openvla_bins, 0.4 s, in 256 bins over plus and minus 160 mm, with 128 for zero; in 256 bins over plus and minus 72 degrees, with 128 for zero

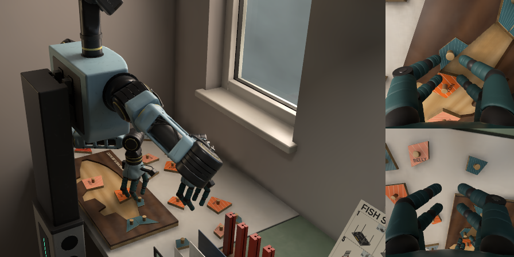R 2 246 1590, -3 89 45, -76 27 -59, 23, tips 19 -20 131, 19 20 131, -19 20 131, -19 -20 131. L -212 237 1750, -3 90 44, -47 38 -80, 26, tips 19 21 131, 19 -21 131, -19 -20 131, -19 19 131. Base. Camera 1872, 3 -90 -44

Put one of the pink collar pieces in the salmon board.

128 128 128 128 128 128 53 128 128 128 128 128 128 128 128 128 128 128 128 158 107 168 128 128 128 54 128 128 128 128 128 128 128 129 128 128 128 128 128 128 128
